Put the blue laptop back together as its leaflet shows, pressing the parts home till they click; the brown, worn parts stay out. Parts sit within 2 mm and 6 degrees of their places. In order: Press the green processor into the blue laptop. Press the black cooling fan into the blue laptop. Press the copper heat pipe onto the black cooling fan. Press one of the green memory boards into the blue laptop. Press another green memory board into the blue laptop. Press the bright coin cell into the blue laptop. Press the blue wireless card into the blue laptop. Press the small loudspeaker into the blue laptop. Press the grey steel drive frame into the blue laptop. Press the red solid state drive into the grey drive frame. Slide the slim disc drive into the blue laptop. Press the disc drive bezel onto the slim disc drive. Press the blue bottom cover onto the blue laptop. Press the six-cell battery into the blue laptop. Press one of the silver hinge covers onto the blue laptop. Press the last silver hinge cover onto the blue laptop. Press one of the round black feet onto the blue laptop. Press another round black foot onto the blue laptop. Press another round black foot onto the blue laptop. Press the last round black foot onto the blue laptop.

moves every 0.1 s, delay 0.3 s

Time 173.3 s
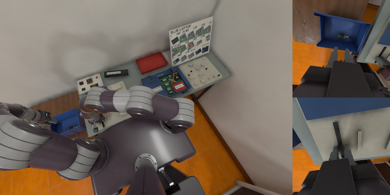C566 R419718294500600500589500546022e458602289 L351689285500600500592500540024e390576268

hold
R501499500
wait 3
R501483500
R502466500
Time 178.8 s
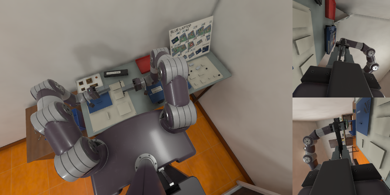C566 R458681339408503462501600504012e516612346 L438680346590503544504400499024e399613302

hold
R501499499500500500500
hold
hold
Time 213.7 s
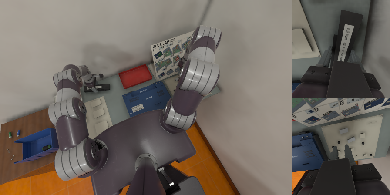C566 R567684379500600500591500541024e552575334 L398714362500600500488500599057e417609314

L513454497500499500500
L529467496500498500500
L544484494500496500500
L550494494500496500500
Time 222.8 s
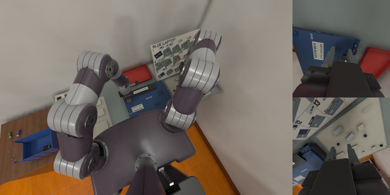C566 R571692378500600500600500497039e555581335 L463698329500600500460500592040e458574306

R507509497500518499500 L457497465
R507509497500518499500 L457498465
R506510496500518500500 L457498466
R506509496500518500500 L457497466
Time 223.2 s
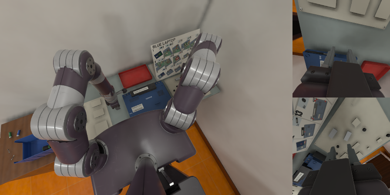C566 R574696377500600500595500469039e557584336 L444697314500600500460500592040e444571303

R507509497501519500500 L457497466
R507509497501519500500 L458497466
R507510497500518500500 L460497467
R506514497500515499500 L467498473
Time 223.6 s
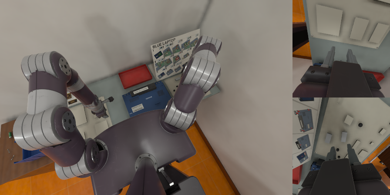C566 R578701376500600500583500444039e560588337 L426696300501600500461500592040e426569296

R504515497500511499500 L476499481
R502509498500506500500 L484499487
R500503499 L489499490
L493500494
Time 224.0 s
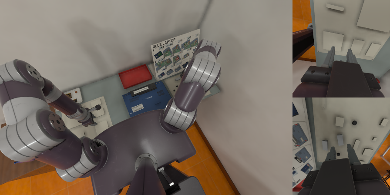C566 R580707375500600499568500426039e562593338 L412695288501600500460500592040e412568288

hold
hold
R500499499
L500499499
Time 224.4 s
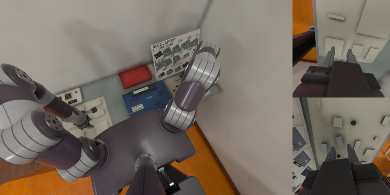C566 R580708375500600499566500425039e562594338 L409695286500600500460500592040e409568286

hold
hold
hold
hold
hold
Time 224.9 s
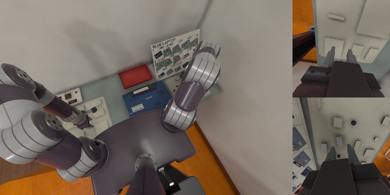C566 R580708375500600500567500425039e562594338 L409695286500600500460500592040e409568286

R501509502501500500492
R502518505
R502518504
R501513502
R500506499
hold
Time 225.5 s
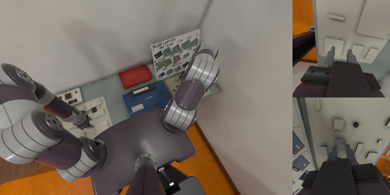C566 R581714377500600500567500425031e563600340 L409695286500600500460500592040e409568286

hold
R500499499500500500485
hold
hold
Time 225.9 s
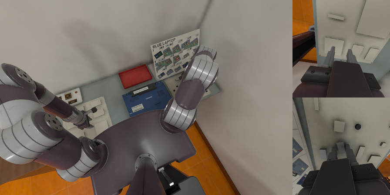C566 R581715377500600500567500425031e563601340 L409695286500600500460500592040e409568286

hold
R499499499
hold
hold
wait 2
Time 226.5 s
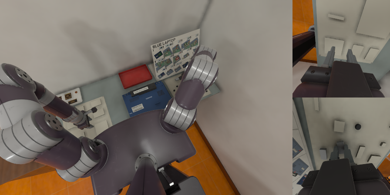C566 R581716377500600500567500425020e563602340 L409695286500600500460500592040e409568286

hold
hold
R500499500
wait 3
R499484499
R498468499
R491458498500501500500
R481458496500503500500
R466471495499506500500
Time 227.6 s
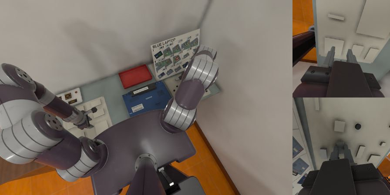C566 R581711377500600501567500425020e562596339 L409695286500600500460500592040e409568285

R453488495499508500500
R447497495499508501500
R446499494500508501500
R446499494500509501500
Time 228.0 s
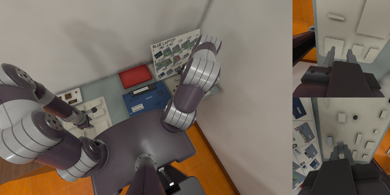C566 R570697377501600500562500421020e553583337 L409695286500600500460500592040e409568286

R445498493500509501500
R445498494500508501500
R448500494500508501500
R458505495500507501500
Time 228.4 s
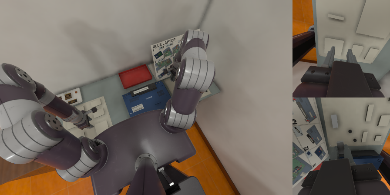C566 R547697374501600500551500414020e540580337 L409695286500600500460500592040e409568286

R470510496500505501500
R484507498
R495502499
hold
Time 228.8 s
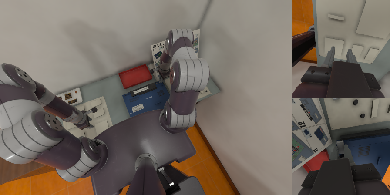C566 R527699372501600500541500409020e529581338 L409695286500600500460500592040e410568286

hold
hold
hold
hold
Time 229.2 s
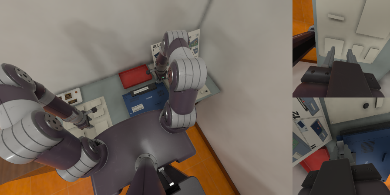C566 R525700372500600500540500409020e528582338 L409695286500600500460500592040e409568286

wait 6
R498501499
R496504499
R496506500
R498506500
R500504499
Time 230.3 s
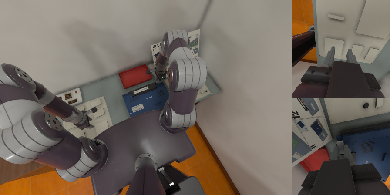C566 R524701372501600500540500408020e527582338 L409695286500600500460500592040e409568286

R501503497
R501502498
R500502499
R500502500
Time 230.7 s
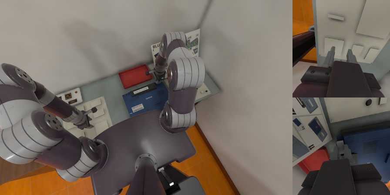C566 R523703372500600500540500409020e527584339 L409695286500600500460500592040e409568286

hold
R500500499
hold
hold
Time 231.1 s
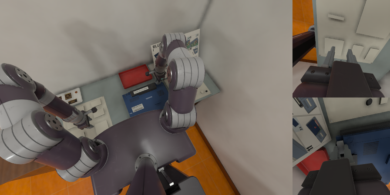C566 R523705372500600500540500409020e527585339 L409695286500600500460500592040e409568286

hold
R501499499500500500510
R501499499500500500505
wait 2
R500498499
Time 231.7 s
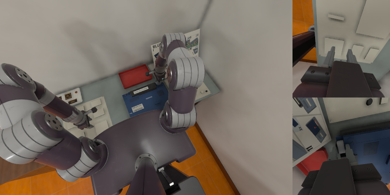C566 R523705372500600500540500409025e527585339 L409695286500600500460500592040e409568286

R500495499
R500494499
R500496500
hold
R500499499
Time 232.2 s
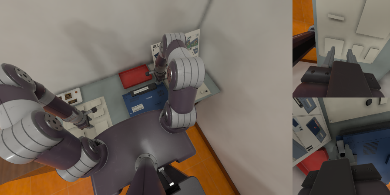C566 R523704372500600500540500409025e527584339 L409695286500600500460500592040e409568286

R500499499500500500475
hold
hold
hold
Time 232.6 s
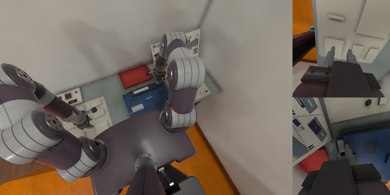C566 R523703372500600500540500409024e527584339 L409695286500600500460500592040e409568286

R501500499
R501505500
R501510501
R501512501
R501513501
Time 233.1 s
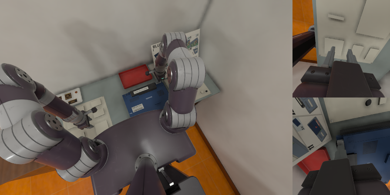C566 R523704372501600500540500409000e527585339 L409695286500600500460500592040e409568286

R501514501
hold
hold
R501505500
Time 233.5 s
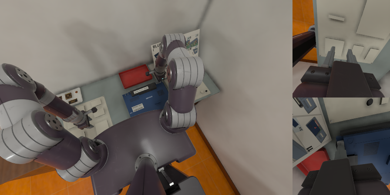C566 R524705374501600500540500409000e527587342 L409695287500600500460500592040e410568288

R503496501
R510487503
R520480505500499500539
R533485507
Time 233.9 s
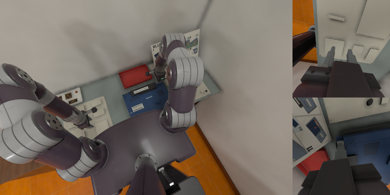C566 R524705373500600500540500409000e527585340 L409695286500600500460500592040e410568286

R542494510500499500500
R546499514500499500500
R547501514500499500500
R547500514500498500500
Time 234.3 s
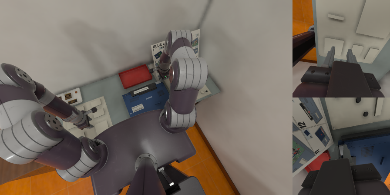C566 R534699376500600500541500409039e536582340 L409695286500600500460500592040e410568286

R546500513e526513501 Le500500501
R543505512501499499500
R537511510501499499500
R525516507
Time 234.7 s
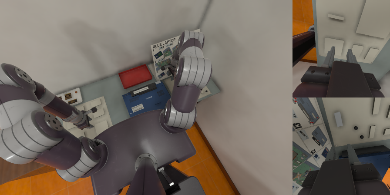C566 R554699382499600499544500410039e548587341 L409695286500600500460500592040e409568285

R511519503
R503513500
hold
hold
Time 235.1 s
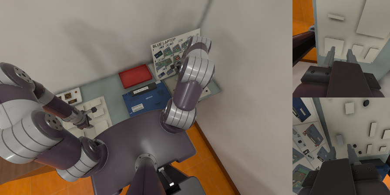C566 R567704386499600500545500410039e554595343 L409694286500600500460500592040e409567286

hold
hold
hold
hold
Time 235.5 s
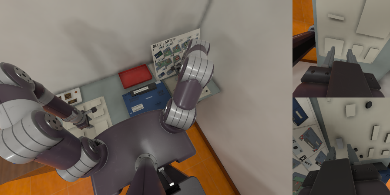C566 R568707386500600500545500410039e555596343 L409694286500600500460500592040e409567286

R501510502500499500492
R502519504
R502519504
R501513501
R500506499
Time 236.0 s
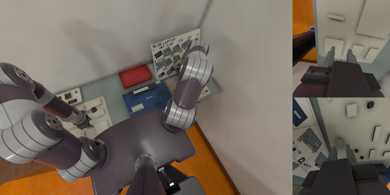C566 R568711387500600500545500411031e555600345 L409694286500600500460500592040e409567286

hold
hold
R500499499500500500485
hold
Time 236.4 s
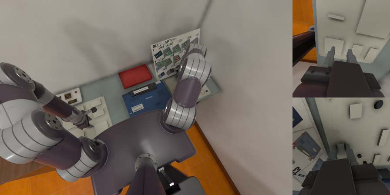C566 R569715387500600500545500411031e555604345 L409694286500600500460500592040e409567286

hold
hold
R499499499500500500495
hold
hold
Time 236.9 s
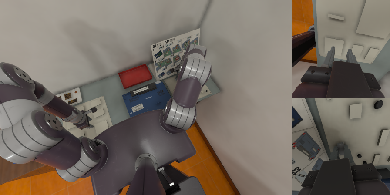C566 R569715388500600499545500411020e555604345 L409694286500600500460500592040e409567286

hold
R500484499
R499468499
R493458496
R484458492500500500500
R470471487
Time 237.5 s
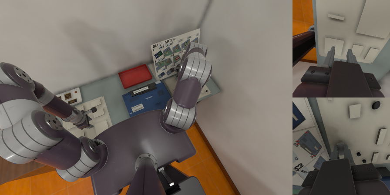C566 R568709388500600500545500411020e555598344 L409694286500600500460500592040e409567285

R457487482
R451496480499501500500
R450498480
R450499479
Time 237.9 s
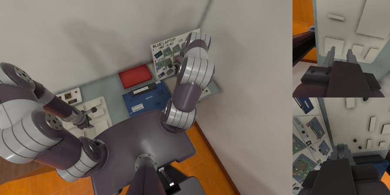C566 R557697383500600501545500411020e547584341 L409694286500600500460500592040e409567286

R450499479500501501500
R450499480
R450499480
R451500479499501501500
